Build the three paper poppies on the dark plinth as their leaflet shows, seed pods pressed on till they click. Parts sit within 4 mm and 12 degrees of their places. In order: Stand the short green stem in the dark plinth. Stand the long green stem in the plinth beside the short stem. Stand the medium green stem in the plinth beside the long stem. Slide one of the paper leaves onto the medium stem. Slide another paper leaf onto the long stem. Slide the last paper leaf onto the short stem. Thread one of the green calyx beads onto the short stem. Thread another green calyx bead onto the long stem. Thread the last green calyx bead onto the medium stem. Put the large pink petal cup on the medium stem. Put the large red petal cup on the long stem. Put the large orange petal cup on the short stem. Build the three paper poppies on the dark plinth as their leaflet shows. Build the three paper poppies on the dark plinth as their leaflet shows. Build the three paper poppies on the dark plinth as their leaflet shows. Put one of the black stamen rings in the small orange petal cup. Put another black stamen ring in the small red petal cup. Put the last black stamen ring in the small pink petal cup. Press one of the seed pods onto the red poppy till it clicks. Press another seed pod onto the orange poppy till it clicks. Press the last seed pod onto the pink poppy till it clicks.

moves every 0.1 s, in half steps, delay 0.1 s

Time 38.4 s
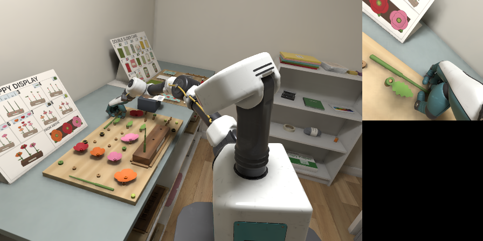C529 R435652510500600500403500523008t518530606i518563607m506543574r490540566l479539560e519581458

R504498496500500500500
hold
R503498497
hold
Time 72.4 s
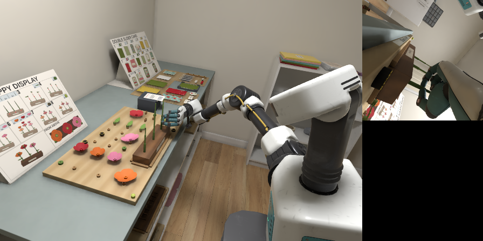C529 R494628474403504475524492403000t517537606i520555608m507545563r490543556l479539553e578586457

Rt500502499i500497499
Rt500499500i500501500l500501500
Rt500497501i500503500l500501499
Rt500495501i500505500
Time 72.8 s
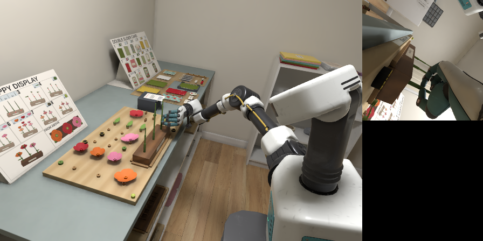C529 R494628474403504475524491403000t517536606i520555608m507545563r490543556l479539554e578586457

Rt500491501i499512500m500499505r500498503l500500502
Ri498510500m500499506r500496505l500500503
Rt500495500m500500506r500499504l501500503
Rm499500506r500500503
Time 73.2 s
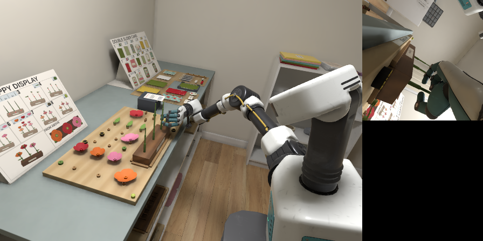C529 R494628474403504475524491403012t517528607i519566608m507544567r490541559l478539555e578586457

Ri499500500m499500505r500500502l501500502
Rm500500504r500500502
Rr500500502l500500502
Rr500500502l500500502
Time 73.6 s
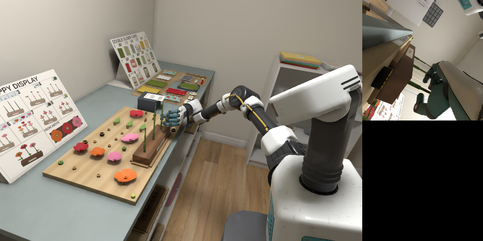C529 R494628474403504475524491403014t517526607i517567608m506544574r490541562l479539558e578586457

R509494497r500500502
R519492501r500500502
R527486503
R531480504r500499501
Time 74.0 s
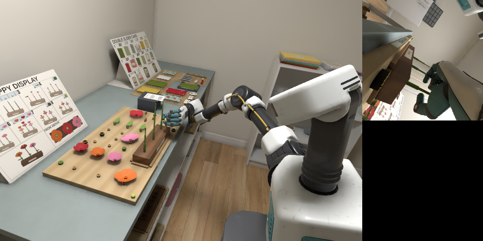C529 R496628475403504475524491403014t517526607i517567608m506544574r490541565l478539559e580586458

R532478502r500499501
R529480503
R519488501
hold
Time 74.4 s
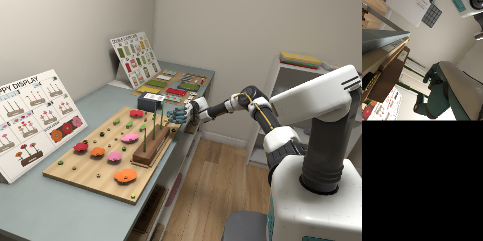C529 R502625476403504475524492403014t517526607i517567608m506544574r490540566l478539559e588586458

hold
hold
Rt500499501i500501502m500500501
Rt501494509i500509511m499501512
Rt500481517i501523517m498514535
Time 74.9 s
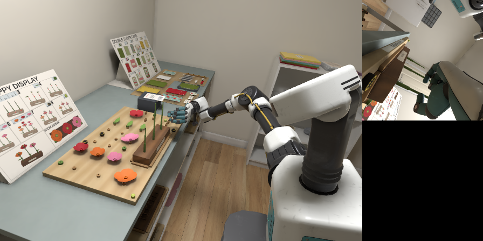C529 R502625476403504475524491403015t517526607i517568609m506544574r490540566l478539559e588586459

Rt499470515i505532512m499537546
Rt500470506i506523504m501557535
Rt498481500m502545515
Rt498491498i503505499m501527501
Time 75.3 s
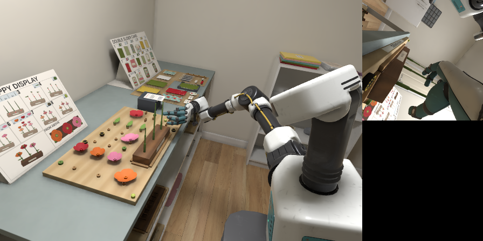C529 R502625476403504475524492403078t517497625i521600625m505579624r490540566l478539559e588586459

Rt498497499i501504499m500510499
hold
hold
hold
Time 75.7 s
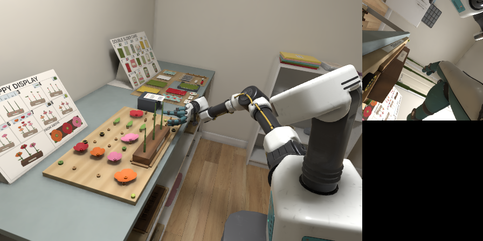C529 R502625476403504475524491403096t515488623i524605624m506606625r490540566l478539559e588586459

hold
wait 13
R518484495500496490500t500504501i500497501m500497500
R533472491498490477500t500517501i500483501m500487500
R536460476499484466500i500484501
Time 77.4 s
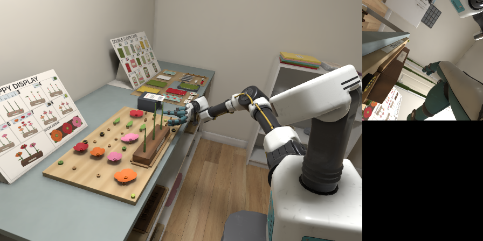C529 R503624476404507474525491404096t515489623i523605624m506606625r490540566l478539559e590586459

R529454457499480458500t500513500i500488500m500488500
R520448441501478452500t500513500i500488500m500488500
R513446434502478451500t500515500i500488500m500488500
R498446431505482453500t500514500i500488500m500488500
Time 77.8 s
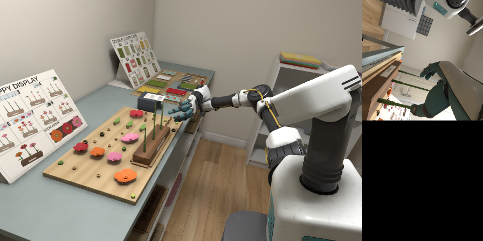C529 R509617469413533463533482407064t515508624i523586625m506589625r490540566l478539559e597583458

R486450435507486457500t500510500i500488500m500488500
R481458446508492467500t500509500i500488500m500488500
R482468459506494477500t500508500i500495500m500488500
R491482477503496488500t500502500i500496500m500495500
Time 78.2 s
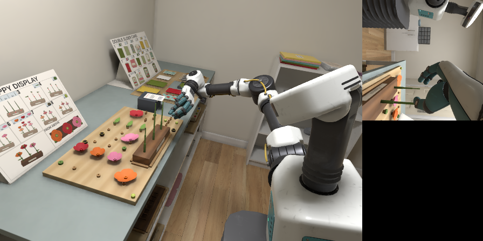C529 R507608456431559457536476410033t515523624i523569626m506573625r490540566l478539559e593572456

Rt500502500m500496500
Rt501503499i500496499m500499499
Rt500502500i500499500m500498500
R502494497t501505499i500497499m500498499r500500499l500500499
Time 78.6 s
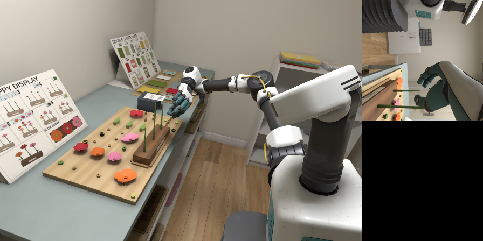C529 R506607453436563457536475410023t515528624i523565625m506566625r490540566l478539559e591569455

R503480495t500501500i500499500m500499500r500501500l501500500e498488499
R503462495499500502500t500499500i500501500e499468497
R505448496m500501501r500500501l500500501e497450493
R503448495t500498501e493446493
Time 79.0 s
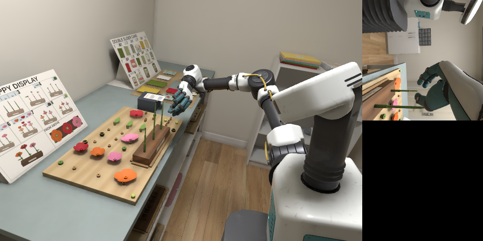C529 R506603453435562457536475410019t515530624i523564625m506565625r490541566l479539559e591566454

R502454497e488450492
R498470499e486456496
R497488498501500498500
hold
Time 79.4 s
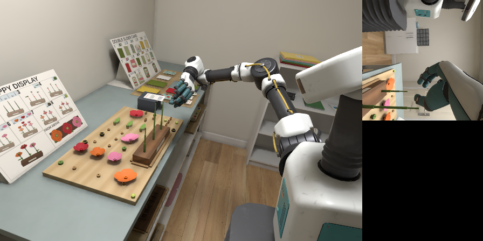C529 R506594453435562456536475410022t515528625i523565625m506566625r490540566l478539560e590555453

R501502498
hold
hold
hold
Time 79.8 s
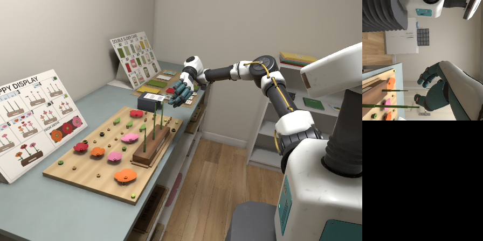C529 R506595453435563457536475410022t515528625i523565625m506566625r490540566l478539560e589554453

B500498501
B499495504
B498491508
B498487511
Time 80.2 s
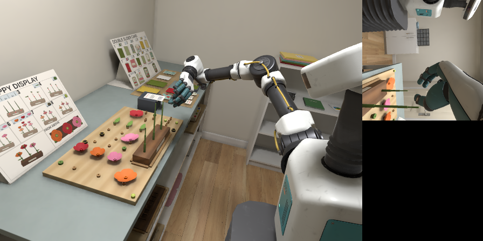C529 R506594453436563456537475410022t515528625i523565625m506566625r490540566l478539560e589554453

B497482514
B496479518
B496475521
B496472523
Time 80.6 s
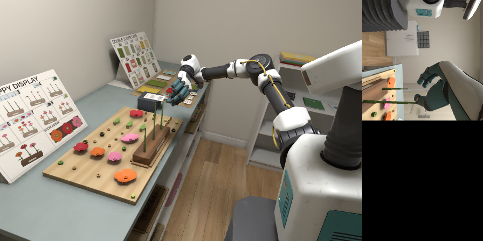C529 R504595456438563454540475412022t515528625i523565625m506566625r490540566l478539560e586554459

B495468526
B495465529
B495462532
B494460534
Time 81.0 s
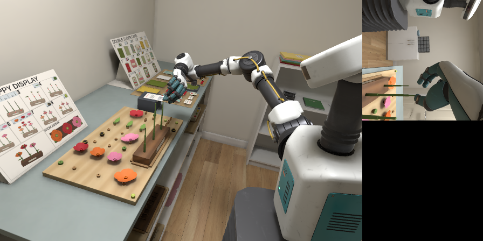C529 R500594461441563449547475415022t515528625i523565625m506566625r490540566l478539560e582554471

B494458535
B494455537
B493452540
B493451540
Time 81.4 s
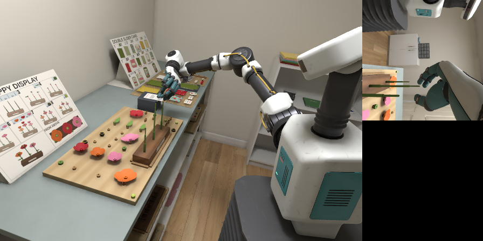C529 R493594467447563443556475421022t515528625i523565625m506566625r490540566l478539560e574554485

B493451541
B493449543
B493448543
B493448543
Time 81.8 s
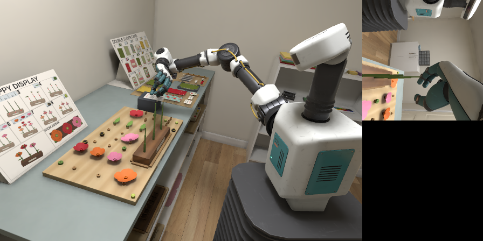C529 R485594473454563437565475428022t515528625i523565625m506566625r490540566l478539560e563554501

B493448543
B493449543
B493449542
B493450541
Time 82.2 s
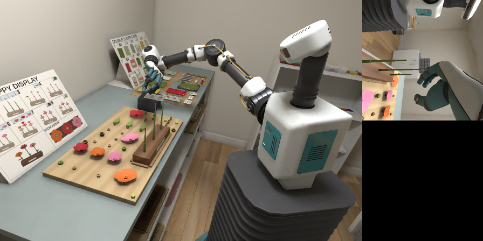C529 R476594478463563432574475437022t515528625i523565625m506566625r490540566l478539560e549554516

B494452540
B494453540
B494455538
B494457536
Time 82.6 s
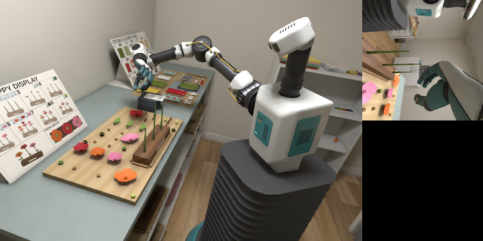C529 R467594482471563428581475446022t515528625i523565625m506566625r490540566l478539560e535554528

B494460533
B494462531
B495466528
B495469526
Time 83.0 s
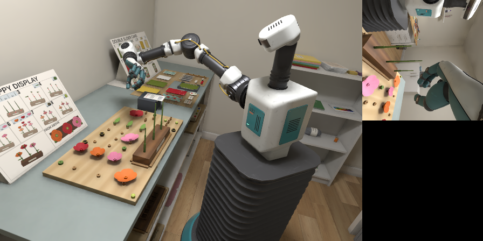C529 R459594484479563425586475455022t515528625i523565625m506566625r490540566l478539560e522554537

B496472523
B496476520
B497479517
B497484514
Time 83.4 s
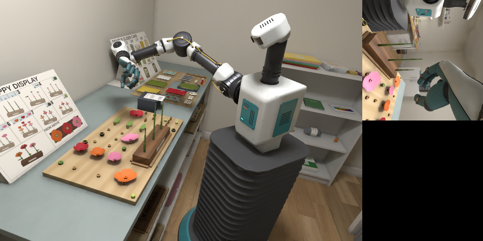C529 R453594485484563424589475461022t515528625i523565625m506566625r490540566l478539560e513554543

B498488511
B499491508
hold
hold
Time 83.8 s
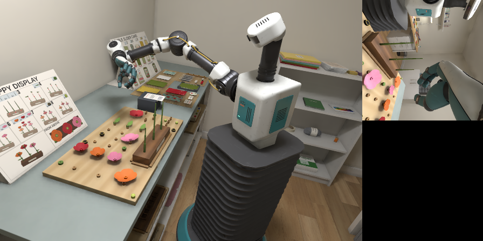C529 R450594485487563423590475464022t515528625i523565625m506566625r490540566l478539560e508554545

hold
hold
hold
hold
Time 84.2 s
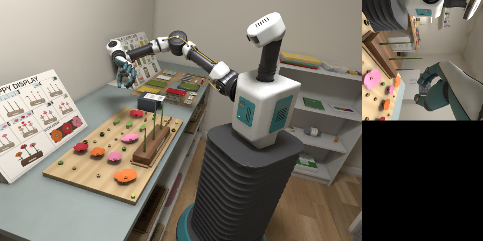C529 R450594485487563423590475464022t515528625i523565625m506566625r490540566l478539560e508554545

R506522497515502495500
R507550495533504492500
R511578492549506487500
R511594492558508486500
